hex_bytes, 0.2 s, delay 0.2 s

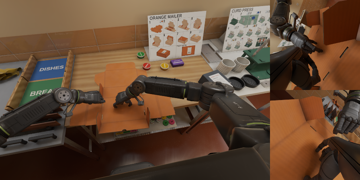R -68 613 327, 0 100 0, -99 0 -10, 42, tips 11 2 100, 14 76 101, 5 37 63, -8 34 55, -18 33 50. L -192 577 332, 10 93 35, -99 13 -6, 0, tips 15 -36 90, 16 -46 91, 6 -37 56, -8 -35 51, -18 -34 46. Base. Head -10 54. Camera 623, 0 81 59, 100 0 0

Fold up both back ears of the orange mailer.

8187E98688138067E57C780B7ED7FE8008008008008008008008008008008008006EC7E07098068E67DEFFF7FA83580B7FD7D78008018028108017FF80C7FC80180C800800800800800
